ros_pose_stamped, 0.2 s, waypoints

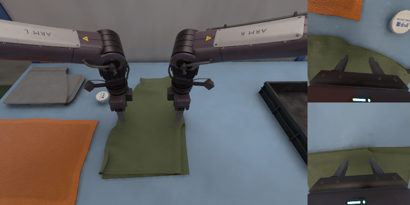R 501 -92 55, 0 -1 -100, -100 -2 0, 65. L 498 119 55, 0 0 -100, 100 2 0, 65. Base. Head 0 49. Camera 134 0 527, 66 0 -76, 0 -100 0
right_pose: {position: {x: 0.5015, y: -0.0922, z: 0.0550}, orientation: {x: 0.715, y: -0.699, z: 0.001, w: 0.003}}
right_gripper: {position: 0.0652}
left_pose: {position: {x: 0.4976, y: 0.1189, z: 0.0547}, orientation: {x: 0.702, y: 0.713, z: 0.000, w: 0.001}}
left_gripper: {position: 0.0647}
base: {forward: 0.0000, left: 0.0000, turn_left: 0.000}
head: {pan: 0.001, tilt: 0.851}

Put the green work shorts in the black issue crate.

right_pose: {position: {x: 0.5017, y: -0.0887, z: 0.0384}, orientation: {x: 0.718, y: -0.696, z: -0.002, w: 0.000}}
left_pose: {position: {x: 0.4976, y: 0.1173, z: 0.0380}, orientation: {x: 0.699, y: 0.715, z: 0.000, w: 0.001}}
base: {forward: 0.0000, left: 0.0002, turn_left: 0.000}
